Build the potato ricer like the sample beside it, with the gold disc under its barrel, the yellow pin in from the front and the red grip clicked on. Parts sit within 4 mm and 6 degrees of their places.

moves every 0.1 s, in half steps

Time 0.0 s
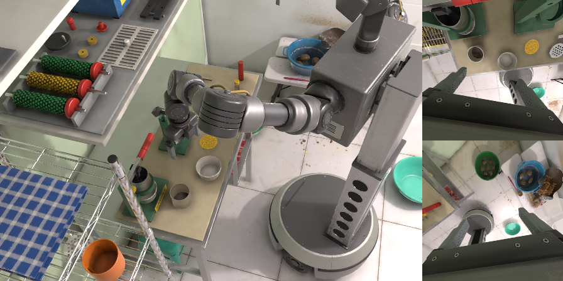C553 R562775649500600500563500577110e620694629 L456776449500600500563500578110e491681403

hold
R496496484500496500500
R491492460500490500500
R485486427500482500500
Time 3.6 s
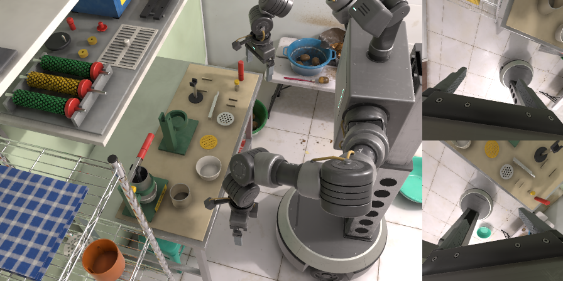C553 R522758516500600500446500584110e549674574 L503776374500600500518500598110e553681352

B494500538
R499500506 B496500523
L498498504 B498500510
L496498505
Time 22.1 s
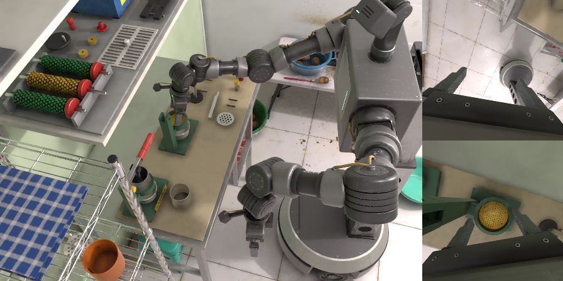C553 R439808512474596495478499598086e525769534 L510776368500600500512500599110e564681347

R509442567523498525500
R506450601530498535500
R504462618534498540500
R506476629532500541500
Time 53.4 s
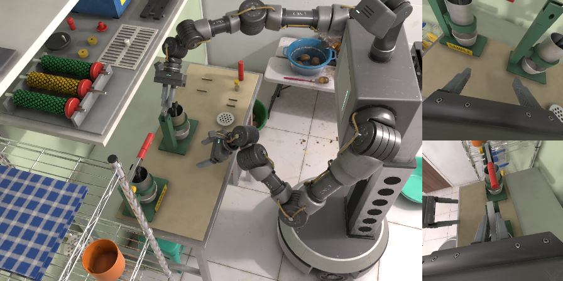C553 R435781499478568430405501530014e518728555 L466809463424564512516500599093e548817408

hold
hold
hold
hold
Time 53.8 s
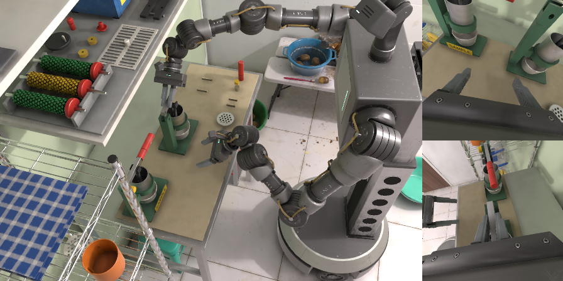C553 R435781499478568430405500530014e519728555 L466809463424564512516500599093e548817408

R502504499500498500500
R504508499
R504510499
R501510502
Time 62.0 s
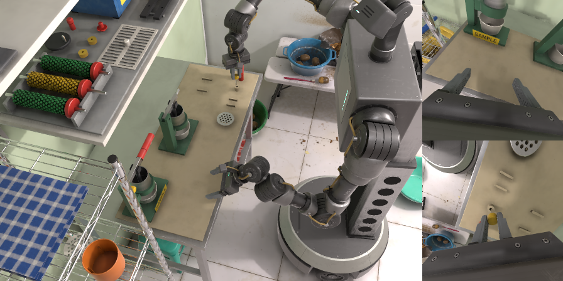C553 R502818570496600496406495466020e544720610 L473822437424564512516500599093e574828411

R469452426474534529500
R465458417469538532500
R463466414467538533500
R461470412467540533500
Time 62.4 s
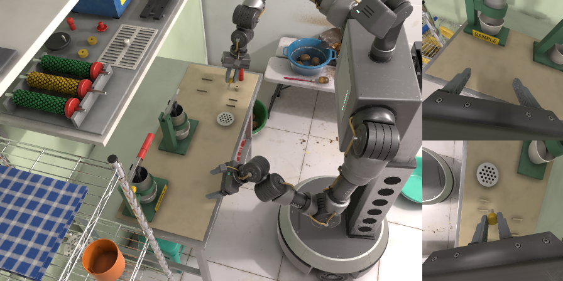C553 R495809554471594481405469495020e548722614 L473822437424564512516500599093e574828411

R461472415467540533500e487526492
R461474415467540536500e480526482 Le500498493
R459474416467540536500
R459476419468540535500
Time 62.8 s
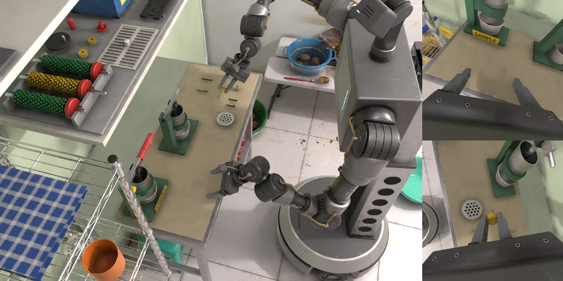C553 R486803536442577474419450531020e543727611 L473822437424564512516500599093e574828410

R458476422468540535500
R460478423468540535500
R461478422468540535500e443546418
R460478423468540535500e444552405
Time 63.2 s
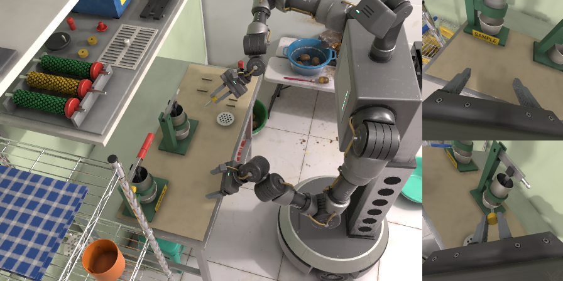C553 R478798520418554479447444564020e532737597 L473822438424564512516500599093e574828410

R458478424468540535500e451572397
R458480427468540535500e460580393
R457480430468540535500e467564386
R457480430468542535500e471542378
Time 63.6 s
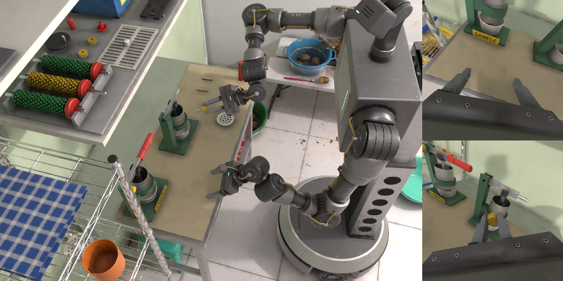C553 R468794504404529496482453587020e524751575 L473822438424564512516500599093e574828411

R455482431468540535500e477526371 Le500498493
R453484435470538534500e484516368
R449486446475534530500
R449490460480530524500
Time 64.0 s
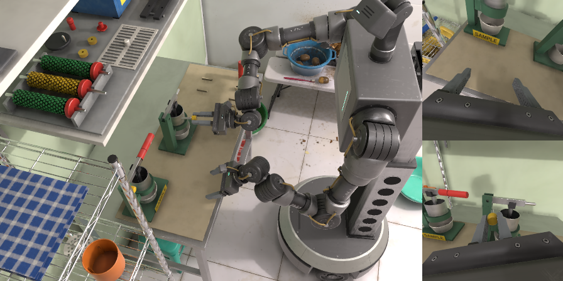C553 R458790491402507520517473595020e520756549 L473822437424564512516500599093e574828410

R454492477486520518500
R461494491493512510500
R476496500496504505500
R491500501
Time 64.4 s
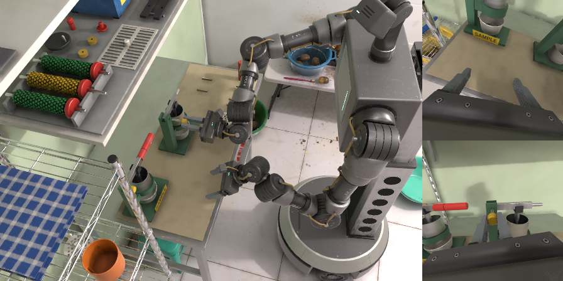C553 R450789488405500530530483594020e520755537 L473822437424564512516500599093e574828410

hold
hold
hold
hold
R494502502500502497500
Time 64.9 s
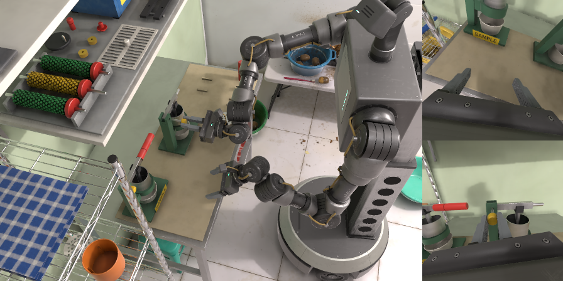C553 R450789488404500529529483594020e520755537 L473822437424564512516500599093e574828410

R485502503
R482502503499502498500
R484500504
R482500506
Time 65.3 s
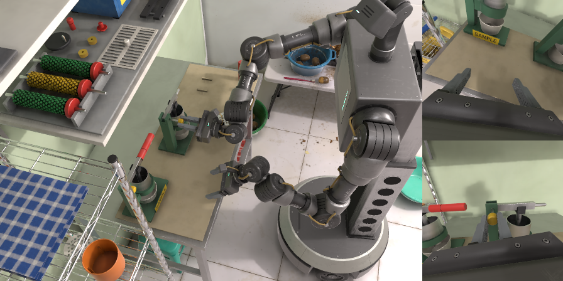C553 R447790488405501531530483594020e520755536 L473822437424564512516500599093e574828410

R479500508
R474500509
R471500508
R471500508
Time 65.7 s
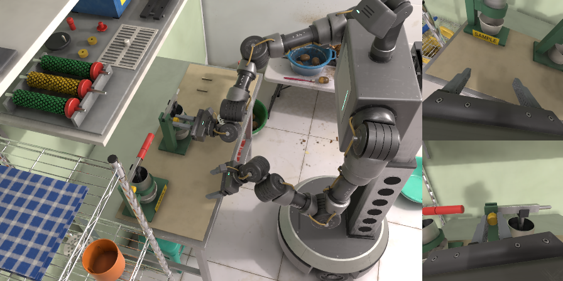C553 R442790490405501531530483594020e520753535 L473822437424564512516500599093e574828410

R473500507
R484500504
hold
hold
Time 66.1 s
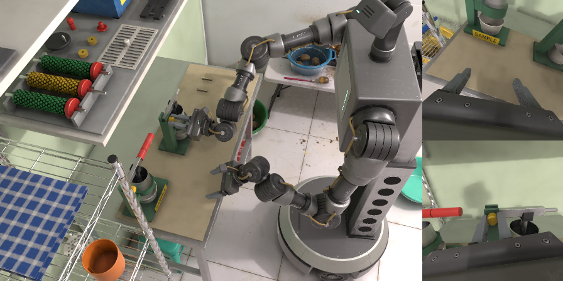C553 R438790491405501531530483594020e520752534 L473822437424564512516500599093e574828410

hold
R498500501500500500520
hold
hold
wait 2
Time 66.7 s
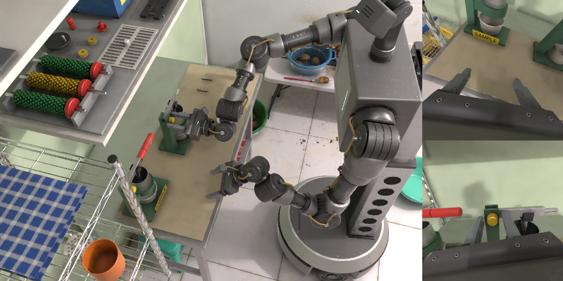C553 R438790491405501531530483594040e520752534 L473822437424564512516500599093e574828410

hold
hold
hold
R523498494
R549500489
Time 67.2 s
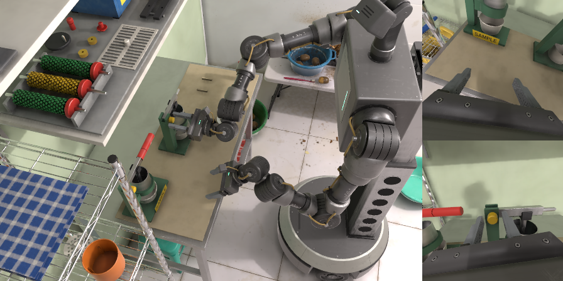C553 R441789490405501531530483594040e520753535 L473822437424564512516500599093e574828410

R570502504503494493500
R578504530502488486500
R580506563502480479500
R577508587504474475500
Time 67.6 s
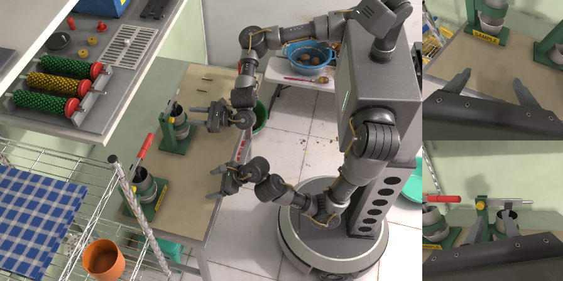C553 R457791498403512520517478596040e520756553 L473822437424564512516500599093e574828410

R571510599505472472500
R567510600505472469500
R563512602505472469500
R561512602505472469500
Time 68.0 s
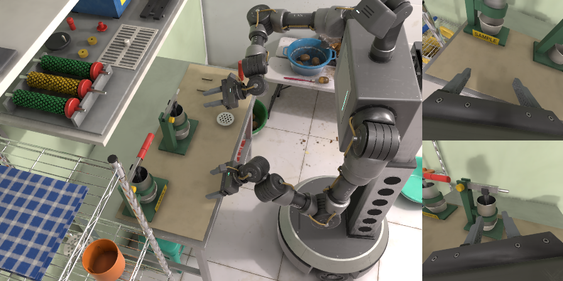C553 R471793519406533501492474596040e530758587 L473822437424564512516500599093e574828410

R554512592505474472500e600572623
R548512584505478477500e582550587
R544508579504478478500e570500580 Le500500500
R549512588506476474500e583468598
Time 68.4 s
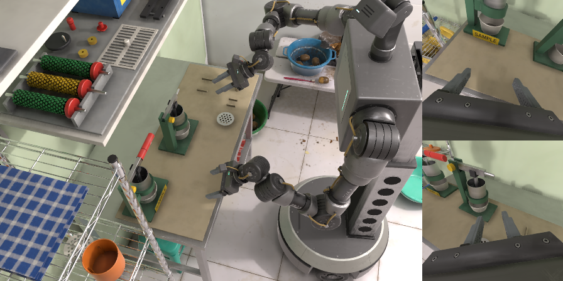C553 R482795537414550486471475592040e549767609 L473822437424564512516500599093e574827409

R555516604505472469500e605452609
R559516613504472468500e616446604
R560518614504470468500e619444587
R558518608504470468500
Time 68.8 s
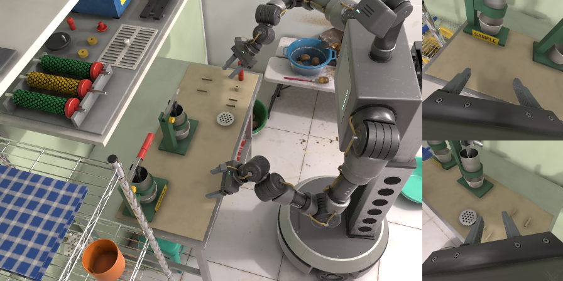C553 R494799560432568472447481583040e572756630 L473822438424564512516500599093e574828410

R555518608506470467500
R556520610506470467500
R555524608505470469500
R548526594503474473500
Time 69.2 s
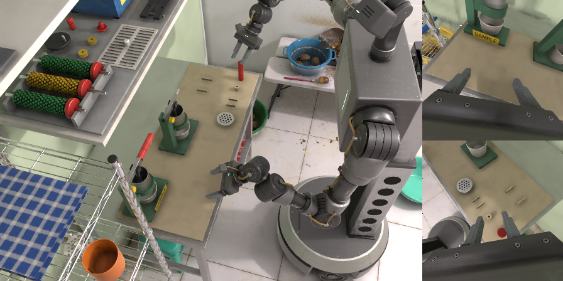C553 R506803583456582463428492569040e589748638 L473822437424564512516500599093e574828410

R536528575503478476500
R522530548503484483500
R511528526502490489500
R505518511
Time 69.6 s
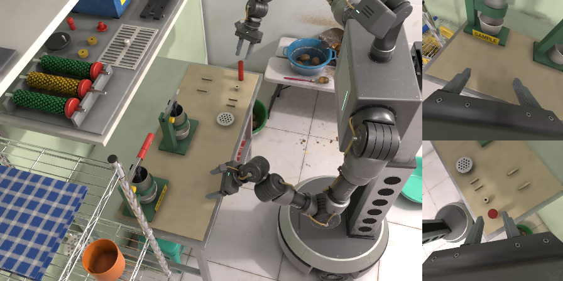C553 R510809592469586460421500561040e590747638 L473822437424564512516500599093e574828410

hold
R500500500
hold
R498504497502500499512
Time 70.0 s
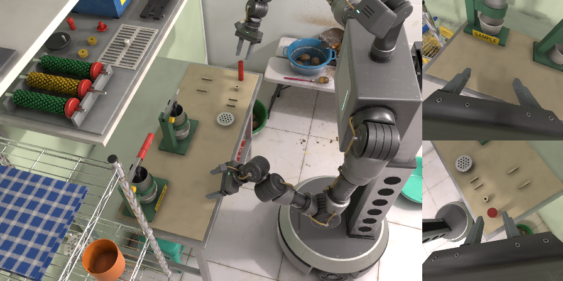C553 R510809592469586460421500561040e590747638 L473822437424564512516500599093e574828410

R493526490
R490546485502502499500
R488554484
R490548485
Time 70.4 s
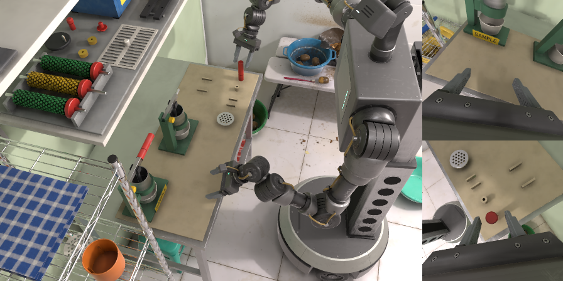C553 R508819589470587461421500561052e587751637 L473822437424564512516500599093e574828410

R491542487501500502500
R492536489
R495520493
hold
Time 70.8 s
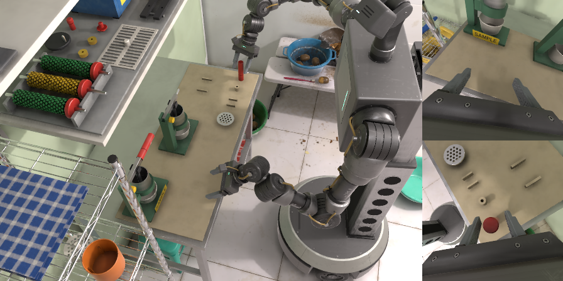C553 R507825587470587461421500561052e585754635 L473822437424564512516500599093e574828410

R500500500
hold
R500500500500500500460
R500500500500500500460
R500498500500500500460
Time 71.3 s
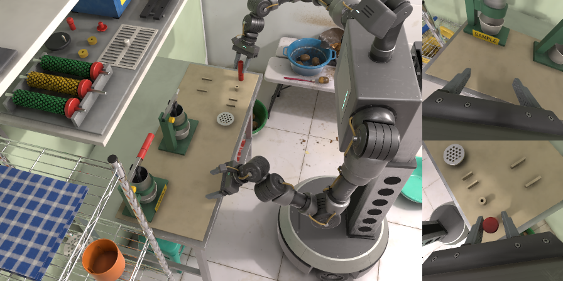C553 R507825587469587461421500561031e585755635 L473822437424564512516500599093e574828410

R500498500500500500462
hold
hold
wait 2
R502476499 L491488519500500500460
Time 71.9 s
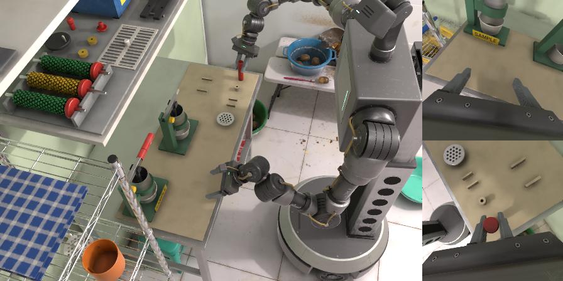C553 R507824587470587461421500561024e585754635 L473822438424564512516500599093e574828410

R498452497497500500500e501476504 L479474540500502500460
R479434488482502503500 L467458561500506500460
R459428478466506504500 L458450579500508500465
R443434469452508505500 L453444593499508498500
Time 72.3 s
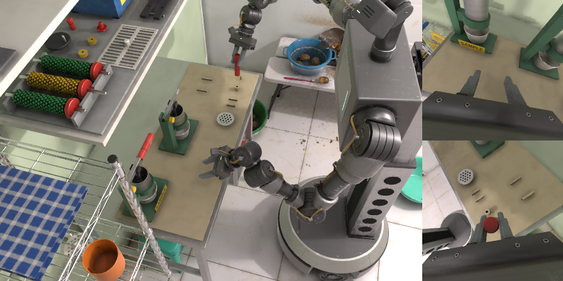C553 R501810584466579449423508563024e584751636 L466813452425564515520500598053e562824414

R434444463444508508500 L447442595499508498500
R429454460441510508500 L446444596500508500500
R429458460441510508500 L444444594501508502500
R431464459441510508500 L443450592500508500500
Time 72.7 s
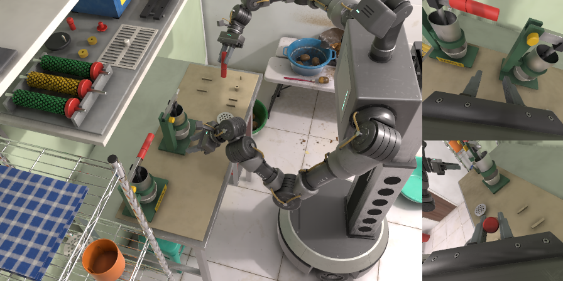C553 R486801576459550424426530560024e580757633 L454801472426564519525500597046e543814423

R432466460441512508500 L442456591502508499500
R430470461441512508500 L445466581502506499500
R429470460443510509500 L451480565501506502500
R429472455441510508500 L458494545
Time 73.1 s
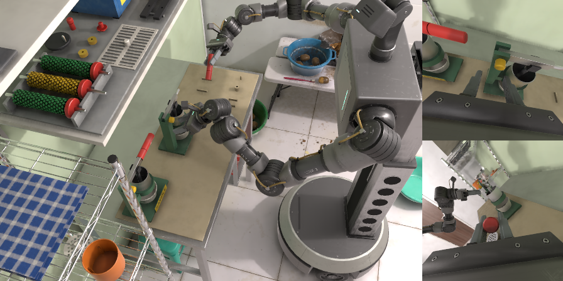C553 R472794568451512414427549548024e573771625 L443795488427564522529501596046e530802430

R427472454443512506500 L467506523
R427474449443512506500 L483506510
R428476448444512508500 L494504502
R437482447453510507500 L500500500
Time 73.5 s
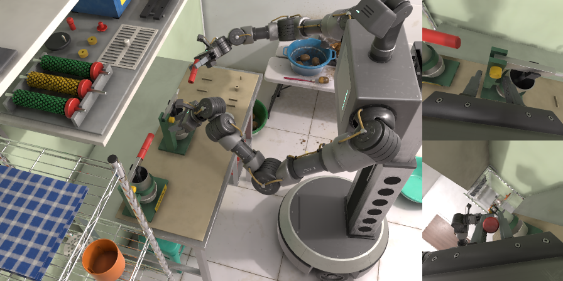C553 R456789558445475420427562531024e563787609 L440796490427564522529500596046e526798430

R446486445462508505500
R461490452475504503500
R475494461487502502500
R488496479
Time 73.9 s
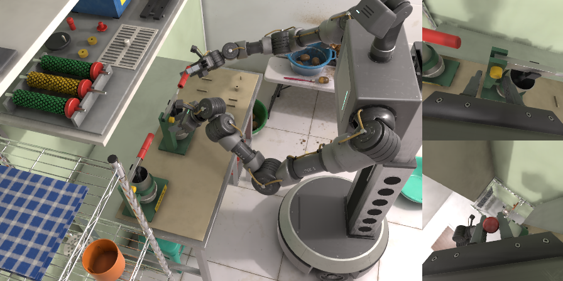C553 R449788549444462427427564522024e556794595 L440796490427564523530500596046e526798430

hold
hold
hold
R500498493 L490510503
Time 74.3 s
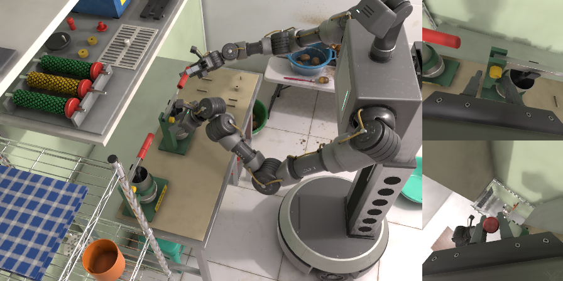C553 R449788548444462427427564523024e555794594 L440796490427564523530500596046e526798430

R497498485 L477520506500500497500
R496500481 L471526508
R494500482 L473526510
R496500484 L476522507
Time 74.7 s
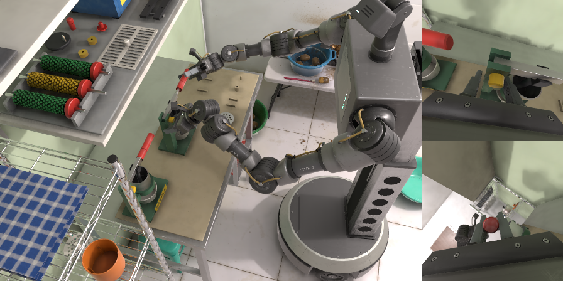C553 R448787545444462427427564523024e554795592 L434801492428565522529500596046e524795429

R496498484 L479516505
L490510503
hold
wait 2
R502500499
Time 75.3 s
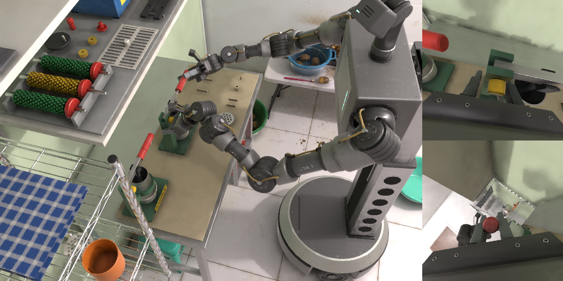C553 R447787543444462427427564523024e553795591 L432803493427565523530500596046e523794429

L500500500500500500460
L500500500500500500460
L500500500500500500460
L500498500500500500460
L500498500500500500468
